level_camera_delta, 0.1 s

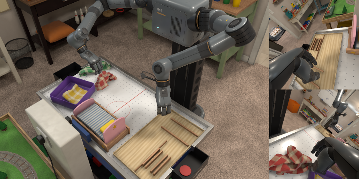R -272 944 1176, 4 100 -2, 81 -5 -59, 32, tips 17 22 123, 26 71 124, 6 71 125, -15 71 121. L 86 920 820, -2 98 20, -12 -21 97, 24, tips 17 -26 124, 25 -67 125, 6 -67 125, -14 -68 121. Base. Camera 1070, -3 69 72, 100 4 0

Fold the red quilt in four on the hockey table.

R504514505501484502501t500500500i500500500m500500500r500500500 L500500500500500500501t500500500i500500500m500500500r500500500 B500500500
